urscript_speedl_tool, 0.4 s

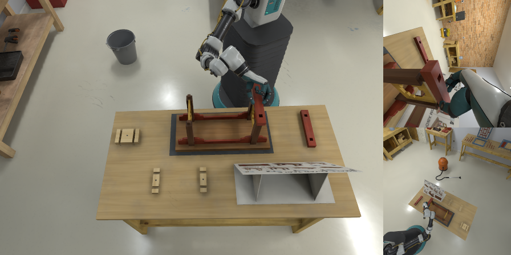R 232 902 668, 6 73 -68, 100 -8 0, 29, tips 15 24 124, 24 69 126, 7 67 125, -10 40 57, -21 38 54. Base. Camera 1156, -5 85 52, 100 6 0

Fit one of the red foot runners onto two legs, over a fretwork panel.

speedl(in_tool([0.005, -0.003, 0.006, 0.00, 0.00, 0.00]), a=5)
rq_move(216)
set_thumb([0.000, 0.000, 0.000])
set_index([0.000, 0.000, 0.000])
set_middle([0.000, 0.000, 0.000])
set_ring([0.000, 0.000, 0.000])
set_little([0.000, 0.000, 0.000])
set_base([0.000, 0.000, 0.000])
